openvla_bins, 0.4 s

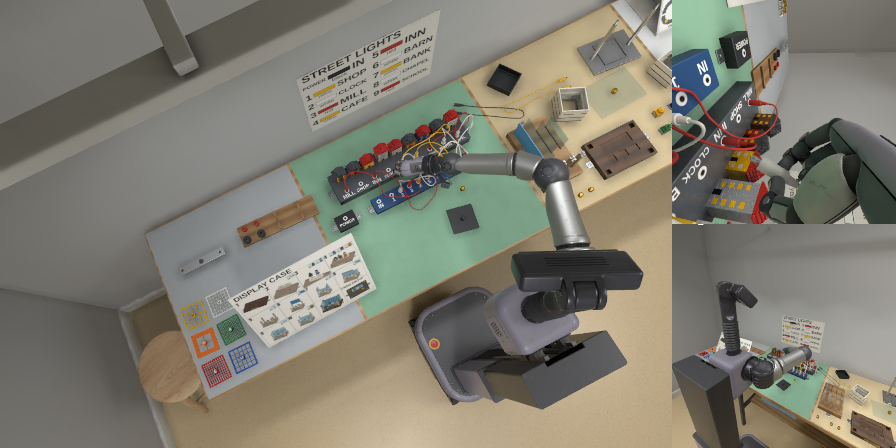R 217 -196 1644, -30 -30 91, -93 32 -20, 0, tips 15 29 90, 16 46 91, 6 38 52, -9 36 47. Base. Camera 1687, -9 -27 -96

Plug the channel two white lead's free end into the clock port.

109 116 167 163 114 135 0 128 128 128 128 128 128 128 128 128 128 128 128 128 128 128
